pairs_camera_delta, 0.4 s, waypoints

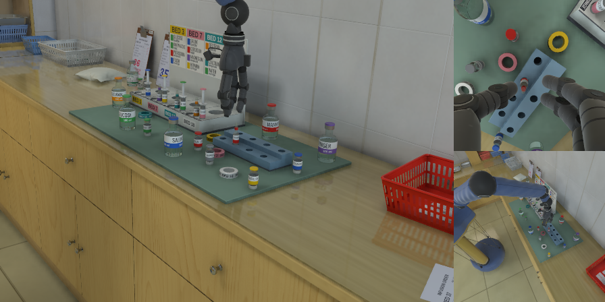R 13 -127 1515, -3 94 35, 37 -32 87, 36, tips 0 -29 176, 15 28 178, -15 29 178. Base. Camera 544, 4 -94 -34

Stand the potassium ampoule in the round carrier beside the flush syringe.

position x=+15 y=+17 z=-15 rotation rx=-0.1 ry=+0.1 rz=-0.3 grip=+1 thumb thumb_x=+0 thumb_y=+0 thumb_z=+0 index index_x=+0 index_y=+0 index_z=+0 middle middle_x=+0 middle_y=+0 middle_z=+0 | base forward=+0 left=+0 turn_left=+0.0
